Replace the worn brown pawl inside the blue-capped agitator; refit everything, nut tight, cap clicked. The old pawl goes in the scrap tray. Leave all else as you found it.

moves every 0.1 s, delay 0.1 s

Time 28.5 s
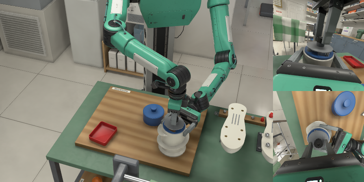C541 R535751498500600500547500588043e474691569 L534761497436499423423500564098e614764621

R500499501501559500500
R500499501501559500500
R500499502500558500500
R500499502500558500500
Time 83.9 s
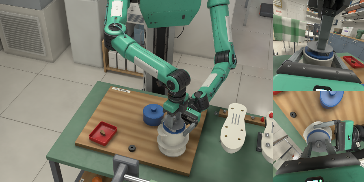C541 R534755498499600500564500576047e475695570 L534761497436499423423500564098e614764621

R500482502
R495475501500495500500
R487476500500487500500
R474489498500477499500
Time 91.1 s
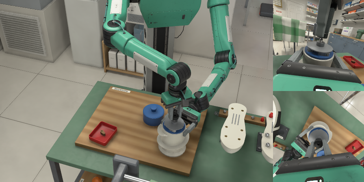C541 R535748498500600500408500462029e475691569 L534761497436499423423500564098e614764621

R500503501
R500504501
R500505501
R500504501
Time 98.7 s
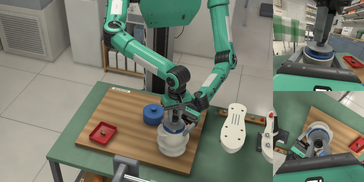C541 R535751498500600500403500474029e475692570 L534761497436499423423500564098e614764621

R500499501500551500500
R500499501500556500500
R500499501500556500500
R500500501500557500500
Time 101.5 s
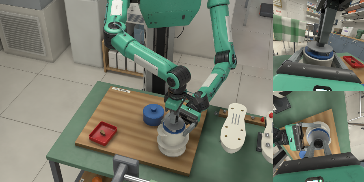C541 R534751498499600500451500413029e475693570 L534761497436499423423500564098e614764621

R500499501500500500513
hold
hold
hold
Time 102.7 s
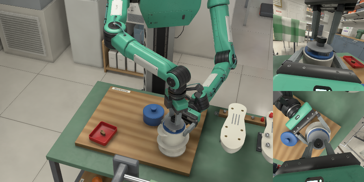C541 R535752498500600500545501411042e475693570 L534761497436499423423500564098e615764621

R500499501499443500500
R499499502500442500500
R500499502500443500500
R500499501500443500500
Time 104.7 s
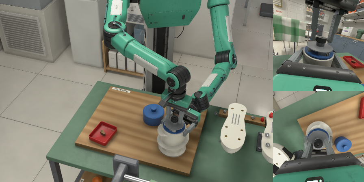C541 R535752498500600500413500549042e475693570 L534761497436499423423500564098e615764621

R500499501499500500460
R499499501500500500471
hold
R499499501500504500500
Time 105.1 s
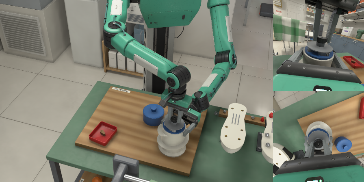C541 R535752498500600500413500549029e475693570 L534761497436499423423500564098e615764621

R499499501500524500500
R499499501500545500500
R499499501500555500500
R499499501500557500500
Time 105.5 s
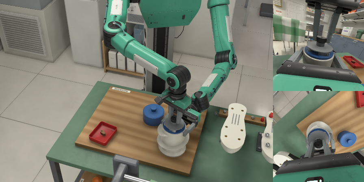C541 R535752498500600500443500582029e475693570 L534761497436499423423500564098e615764621

R499499501500558500500
R499499501500558500500
R499499502500557499500
R499499502500557499500
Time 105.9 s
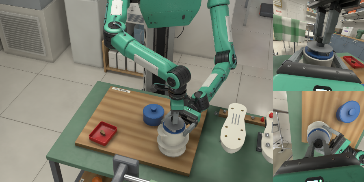C541 R535752498499600500525501597029e475693570 L534761497436499423423500564098e615764621

R499499502500557499500
R500499501501558499500e506499500
R500499501501558499500
R500499502500558500500
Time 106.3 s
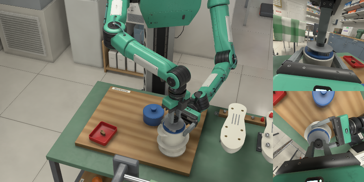C541 R535752498499600500584501554029e475693570 L534761497436499423423500564098e615764621

R499499502500557499500
R499499502500558499500
R500499502500558499500
R500499501500557500500
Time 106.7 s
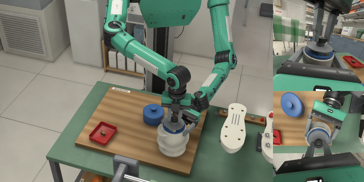C541 R534752498499600500596501472029e475692570 L534761497436499423423500564098e614764621

R500499501500556500500
R500499502500557499500
R500499502500558499500
R500499502500558500500
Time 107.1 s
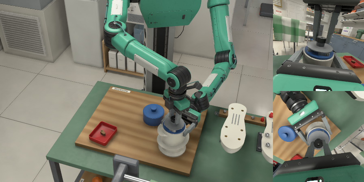C541 R534752498499600500542501409029e475693570 L534761497436499423423500564098e614764621

R500499501500557500500
R500499502500553500500
R500499501500534500500
hold
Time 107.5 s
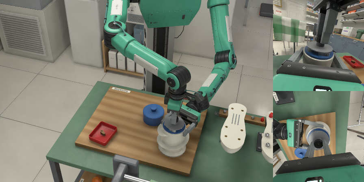C541 R535752498500600500455500411029e475693570 L534761497436499423423500564098e614764621

hold
hold
R500499501500500500513
hold
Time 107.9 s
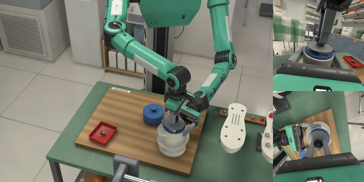C541 R535752498500600500451500413030e475693570 L534761497436499423423500564098e614764621

hold
R499499502
R499499502500487500500
R500499501499465500500
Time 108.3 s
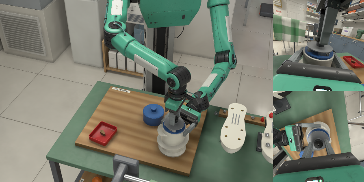C541 R534752498500600500453500412042e475693570 L534761497436499423423500564098e614764621

R500499501499449500500
R500499501500444500500
R500499502500442500500
R500499502500442500500
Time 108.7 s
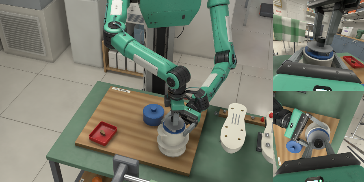C541 R534752498500600500525500403042e475693570 L534761497436499423423500564098e614764621

R500499501500443500500
R500499501500443500500
R500499501499443500500
R499499501499443500500
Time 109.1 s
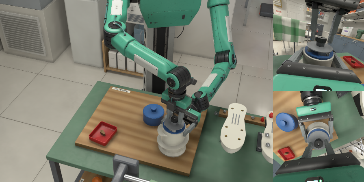C541 R535752498500600501585501447042e475693570 L534761497436499423423500564098e614764621

R500499501500443500500
R500499502500443500500
R500499502499443500500
R500499501499442500500
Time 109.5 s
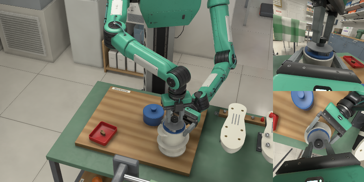C541 R535752498500600500596500528042e475693570 L534761497436499423423500564098e614764621

R500499501500442500500
R500499501500443500500
R500499501500443500500
R500499501500443500500
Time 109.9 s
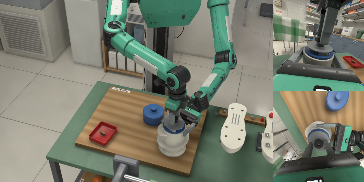C541 R534752498500600500541500591042e475693570 L534761497436499423423500564098e614764621

R500499502500443500500
R500499502500443500500
R500499501500443500500
R500499501499442500500
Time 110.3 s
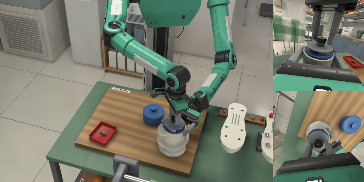C541 R534752498500600500449500586042e475693570 L534761497436499423423500564098e614764621

R500499501499455500500
R499499501500479500500
R500500501500495500500
hold
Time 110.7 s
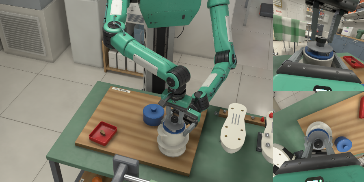C541 R534752498500600500413500549042e475693570 L534761497436499423423500564098e614764621

R500499502
hold
hold
R500499501500500500460
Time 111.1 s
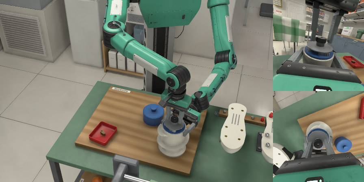C541 R534752498500600500413500549042e474693570 L534761497436499423423500564098e614764621

R500499501500500500460
R500499501500500500460
R500499501500500500490
R500499501500512500490
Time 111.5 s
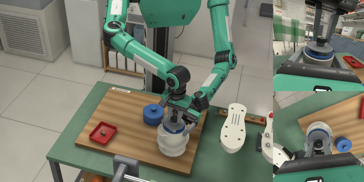C541 R535752498500600500413500549029e475693570 L534761497436499423423500564098e614764621

R500499501500533500490
R500499501501548500500
R499499501501554500500
R500499502500554500500
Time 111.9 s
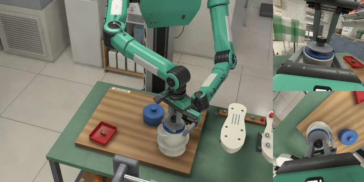C541 R535752498500600500449500586029e475693570 L534761497436499423423500564098e614764621

R500499502501554500500
R500499501501553499500
R500499501500554500500
R500499501501554499500
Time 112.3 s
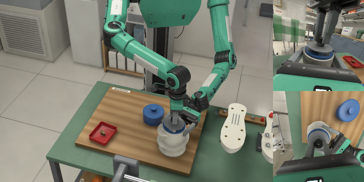C541 R535752498499600499527501596029e475693570 L534761497436499423423500564098e614764621

R500499501500554499500
R500499501500554499500
R500499501500554499500
R500499501500554499500
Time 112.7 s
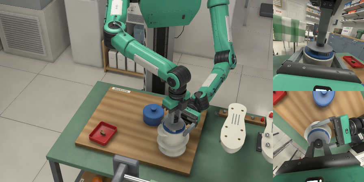C541 R534752498499600500583501556029e475693570 L534761497436499423423500564098e614764621

R500499501500554499500
R500499501500554499500
R500499501500553499500
R500499501500548499500
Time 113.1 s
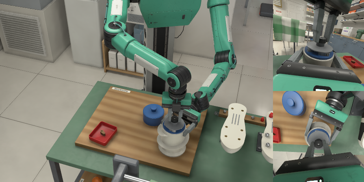C541 R535752498499600500595501469029e475693570 L534761497436499423423500564098e614764621

R500499501500538499500
R499499501500531499500
R500499501499530500500
R500499501499531500500
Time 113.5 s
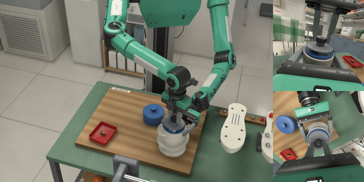C541 R534752498500600501567500426029e475693570 L534761497435499424424500565098e613764621

R500499501500531500500
R501499502500525500490
R501499502500513500490
R501499501500505500490
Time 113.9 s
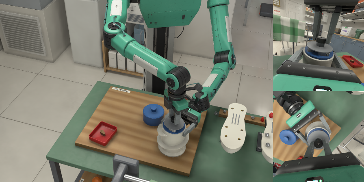C541 R534752498499600500536500407031e475693570 L534761497435499424424500565098e614764621

hold
hold
hold
hold
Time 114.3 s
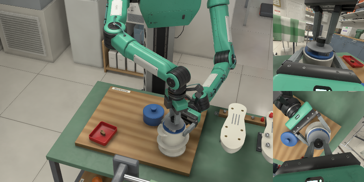C541 R534752498499600501535501406031e475693570 L534761497435499424424500565098e614764621

R500499501499501500519
hold
R500499501500500500500
hold
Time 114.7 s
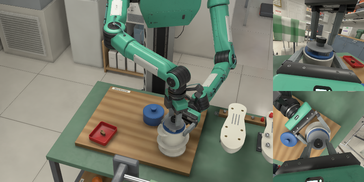C541 R534752498499600500534500406050e475693570 L534761497436499423423500564098e614764621

R500495502
R500488502
R498481505
R495478512e488488499
